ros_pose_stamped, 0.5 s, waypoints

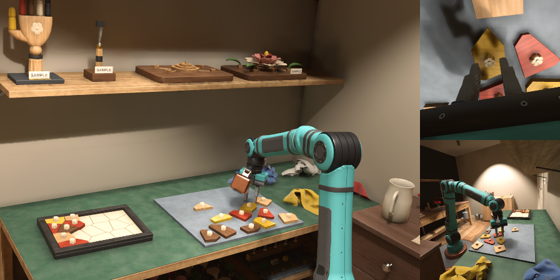R 698 -188 62, 0 0 -100, -87 -50 0, 30. Camera -676 1107 896, 76 -58 -30, -58 -81 10
pose: {position: {x: 0.6980, y: -0.1878, z: 0.0620}, orientation: {x: 0.865, y: -0.502, z: -0.002, w: 0.001}}
gripper: {position: 0.0300}

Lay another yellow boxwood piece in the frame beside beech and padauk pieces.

pose: {position: {x: 0.6981, y: -0.1866, z: 0.0377}, orientation: {x: 0.865, y: -0.502, z: 0.000, w: 0.002}}
